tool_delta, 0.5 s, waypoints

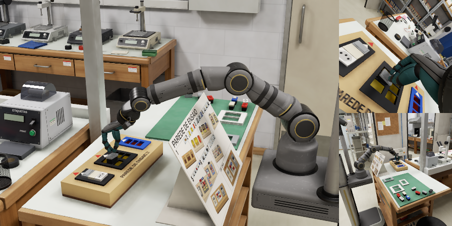R -198 687 1365, 0 100 -4, -91 2 41, 4, tips 12 31 104, 18 48 105, 3 48 105. Base. Camera 793, 0 38 93, 100 0 0

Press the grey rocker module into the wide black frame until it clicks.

R503498510499497500499t500500501i500500500m500499500 B500500500
